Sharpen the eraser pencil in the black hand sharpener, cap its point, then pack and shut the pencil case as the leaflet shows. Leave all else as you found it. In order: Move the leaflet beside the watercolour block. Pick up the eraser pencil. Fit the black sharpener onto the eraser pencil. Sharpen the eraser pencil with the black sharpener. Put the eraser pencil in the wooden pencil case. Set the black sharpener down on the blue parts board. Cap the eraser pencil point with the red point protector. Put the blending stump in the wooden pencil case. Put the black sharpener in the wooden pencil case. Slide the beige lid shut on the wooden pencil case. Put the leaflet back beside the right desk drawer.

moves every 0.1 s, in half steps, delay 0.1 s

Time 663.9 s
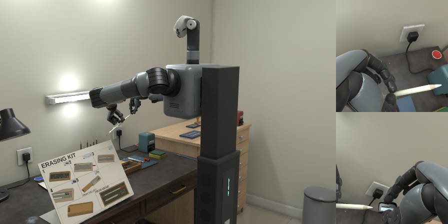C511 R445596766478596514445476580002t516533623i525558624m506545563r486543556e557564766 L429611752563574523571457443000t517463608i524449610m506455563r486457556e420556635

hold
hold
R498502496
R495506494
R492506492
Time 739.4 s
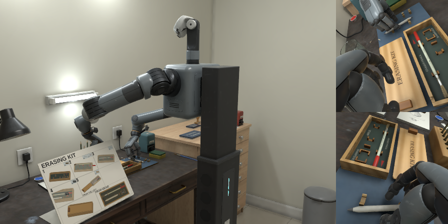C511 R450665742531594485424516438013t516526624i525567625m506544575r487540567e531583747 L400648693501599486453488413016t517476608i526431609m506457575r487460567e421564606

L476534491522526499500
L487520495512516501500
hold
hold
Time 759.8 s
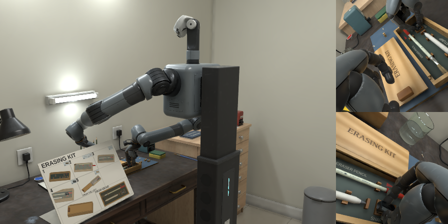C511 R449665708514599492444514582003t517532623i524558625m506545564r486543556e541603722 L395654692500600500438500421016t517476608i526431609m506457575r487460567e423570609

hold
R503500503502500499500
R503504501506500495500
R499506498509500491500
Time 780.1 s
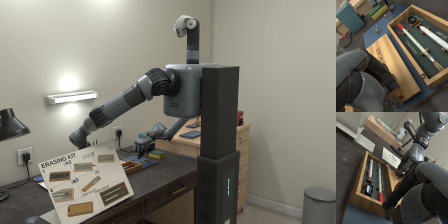C511 R456658723472594480424465445000t514538623i524548624m506544569r487541561e556570763 L399664694500600500438500422010t516465623i525440624m506439624r487460559e426574613

R503522501i500502500 L500474500
R503524501i500502500 L499464498502502499500t506465482r500499499
R502522499i500502500 L495464485504502498500
R499518498i500502500 L493474466503502497500
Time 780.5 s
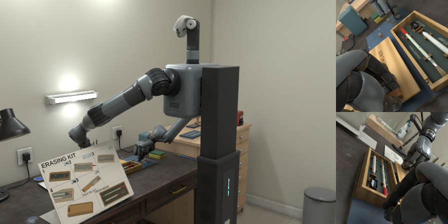C511 R457663724472594480424465445000t514538623i524548624m506544569r487541561e556573762 L399657693500600501437501422009t516465623i525439625m506439624r487458557e425572610

R498512495t501504499i500502500 L488486444
R495510494i500502500 L483496427
R496508495i500502500 L482500420
R498506496i500502500 L483502418e505482452
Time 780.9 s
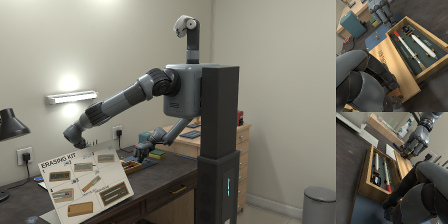C511 R456666723472594480424465445000t514538623i524548624m506544569r487541561e555576760 L396655680501600501437502423009t516465623i525439625m506439624r487458557e425570601

R499504498i500502500 L484502420e504480455
Rt501503499i500502500 L484502420
Ri500502500 L482502420
Ri500502500 L482502420
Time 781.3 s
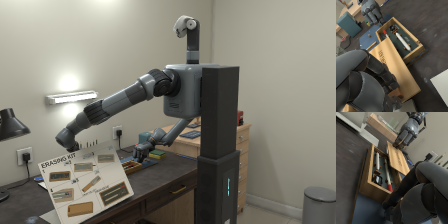C511 R456667723472594480424465445000t514538623i524548624m506544569r487541561e554577760 L392656662501600501437502423009t516465623i525439625m506439624r487458557e426566590

Ri500502500 L484502424
Ri500502500 L484502430
Ri500502500 L487502440
Ri500502500 L491504449
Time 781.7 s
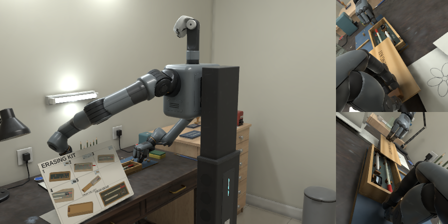C511 R456667723472594480424465445000t514538623i524548624m506544569r487541561e554576760 L388656646501600501437502423009t516465623i525439625m506439624r487458557e428563583

Ri500502500 L489504457
Ri500502500 L491504460
Ri500502500 L494504468e500492496
Ri500502500 L496502476
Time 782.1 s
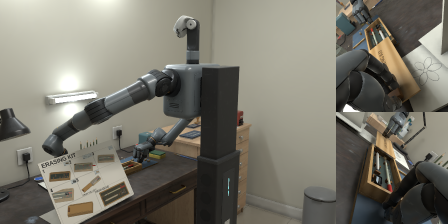C511 R456667723472594480424465445000t514538623i524548624m506544569r487541561e554576760 L386657637501600502437502423009t516465623i525439625m506439624r487458557e430563580

Ri500502500 L496500486
Ri500502500
Ri500502500
Ri500502500
Ri500502500
Ri500502500
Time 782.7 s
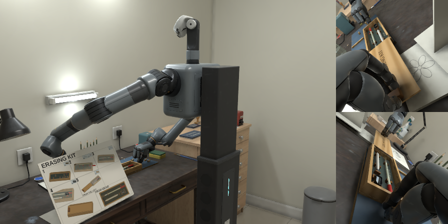C511 R456667723472594480424465445000t514538623i524548624m506544569r487541561e554576759 L386657634501600501437502423009t516465623i525439625m506439624r487458557e430562579

Ri500502500 Lt507466483i498521491m500519490r500499499
R502498499i500502500
Ri500502500
Ri500502500
R500500500i500502500
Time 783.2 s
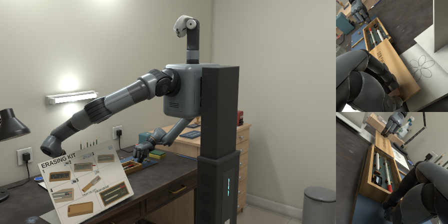C511 R456667722472594480424465445000t514538623i524548624m506544569r487541561e555576759 L386657634501600501437502423009t518465623i525439625m506439624r486457556e430562579

Ri500502500
Ri500502500 L500500500
Ri500502500 L497502499501502497500
Ri500502500 L497506499502506495500
Ri500502500 L500506500501506493500
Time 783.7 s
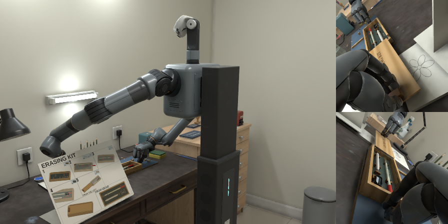C511 R456667722472594480424465445000t514538623i524548624m506544569r487541561e554576759 L385658634503600502436503423009t518465623i525439625m506439624r486457556e429562580

Ri500502500 L500506500501504493500
Ri500502500 L500506500
Ri500502500 L500506500
Ri500502500
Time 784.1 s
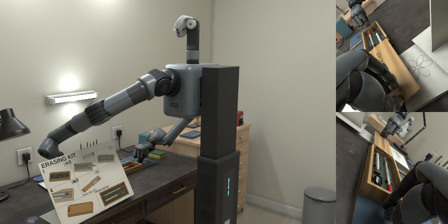C511 R456667723472594480424465445000t514538623i524548624m506544569r487541561e554576759 L385659634506600502434506425009t518465623i525439625m506440624r486457556e429565584

Ri500502500
Ri500502500
Ri500502500 Lt504466483
Ri500502500 L501500502
Ri500502500 L503502503
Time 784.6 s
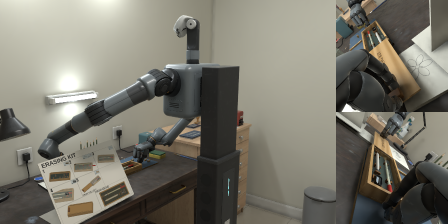C511 R456667723472594480424465445000t514538623i524548624m506544569r487541561e554576759 L385660634506600502434506425009t517465623i525439625m506439624r486457556e429565584

Ri500502500 L504502505
Ri500502500 L507502506
Ri500502500 L508500508
Ri500502500 L506500508
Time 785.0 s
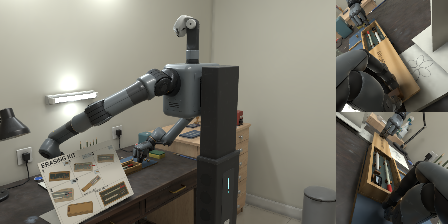C511 R456667722472594480424465445000t514538623i524548624m506544569r487541561e554576759 L386660635506600502434506425009t517465623i525439625m506439624r486457556e429566584

Ri500502500 L506500508
Ri500502500 L509500509
Ri500502500 L508498508
Ri500502500 L508498508
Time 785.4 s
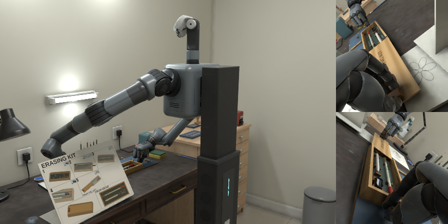C511 R456667722472594480424465445000t514538623i524548624m506544569r487541561e554576759 L388660637506600502434506425009t517465623i525439625m506439624r486457556e429566584

Ri500502500 L509500509
Ri500503500 L507500510
L506500508
L504500505500500500500
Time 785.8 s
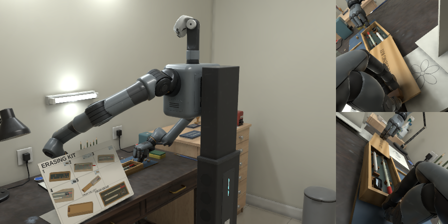C511 R456667723472594480424465445000t514538623i523547624m506544569r487541561e555576760 L389660639506600502434506425009t516465623i525440625m506439624r486457556e429566583

hold
L500498500
Rt501503499 Lt508466483
L499498498
L496498495
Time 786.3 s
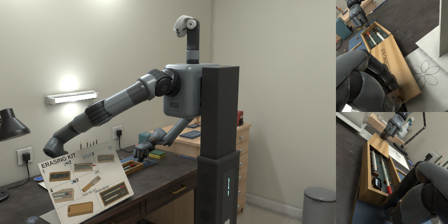C511 R456667723472594480424465445000t514538623i523547624m506544569r487541561e554576759 L390660639506600502434506425010t516465623i525440625m506439624r486457556e429566583

Ri500503500 L495500494
Ri500503500 L495500494
Ri500503500 L495498494
Ri500503500
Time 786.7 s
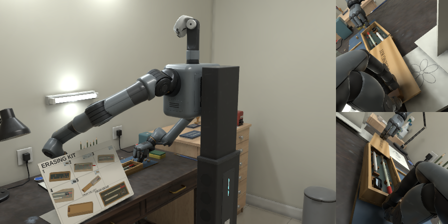C511 R456667722472594480424465445000t514538623i524548624m506544569r487541561e554576759 L389660638506600502434506425010t516465623i525440625m506439624r486457556e429566583

Ri500503500
Ri500503500 L500500500
Ri500503500
Ri500503500 L502500499500498500500
Ri500503500 L505500496501496502500
Ri500503500 L507500490503494501500
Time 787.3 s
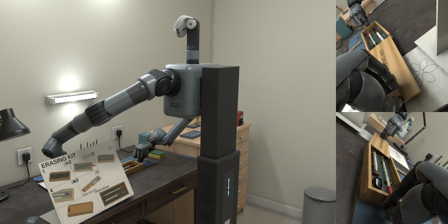C511 R456667723472594480424465445000t514538623i524548624m506544569r487541561e554576759 L388660638506600502434505425010t516465623i525440625m506439624r486457556e429565583

Ri500503500 L509498490503492501500
Ri500503500 L509498490503492501500
Ri500503500 L509498490501494502500
Ri500503500 L507500490501494502500
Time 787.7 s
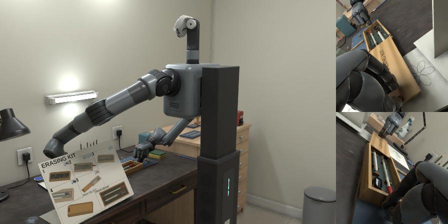C511 R456667722472594480424465445000t514538623i524548624m506544569r487541561e554576759 L390660635505600504438506422010t516465623i525440625m506439624r486457556e431564579

Ri500503500
Ri500503500
Ri500503500
Ri500503500
Ri500503500
L504498500500498500500
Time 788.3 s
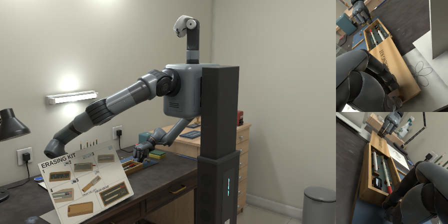C511 R456667722472594480424465445000t514538623i524548624m506544569r487541561e554576759 L391660634504600504440506420010t517465623i525440625m506439624r486457556e432563577

L507498501
L508498503500498500500
Ri500502500 L508500503500496500500
Ri500502500 L509500500
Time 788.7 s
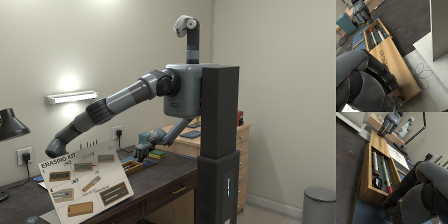C511 R456667722472594480424465445000t514538623i524548624m506544569r487541561e554576759 L392660635504600504441505419010t517465623i525440625m506439624r486457556e432562576

L511500500502496499500
L510500502502496499500
L508498503500496500500
hold
